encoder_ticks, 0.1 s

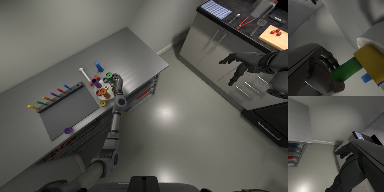R joints -9 120 130 72 -39 61, 486 -386 1226, 0 0 -100, 100 0 0, 96, tips 15 -12 123, 26 105 124, 5 106 125, -16 106 122, -40 102 103. L joints 4 -5 78 -122 -18 27, 604 244 980, 62 79 1, -79 62 1, 30, tips 15 -23 124, 22 -68 125, 5 -69 125, -12 -43 55, -28 -40 51. Torso joints 767. Base. Head 0 69. Camera 216 0 1614, 36 0 -93, 0 -100 0
1944,3413,3522,2870,1604,2744,96,15,-12,123,26,105,124,5,106,125,-16,106,122,-40,102,103,2091,1989,2940,664,1847,2351,30,15,-23,124,22,-68,125,5,-69,125,-12,-43,55,-28,-40,51,767,0,0,2048,2050,2831

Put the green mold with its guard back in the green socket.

1944,3414,3522,2870,1604,2744,96,15,-12,123,26,105,124,5,106,125,-16,106,122,-40,102,103,2092,1993,2931,644,1843,2376,15,16,-43,119,21,-59,123,5,-59,122,-12,-43,55,-28,-40,51,767,0,0,2048,2050,2831
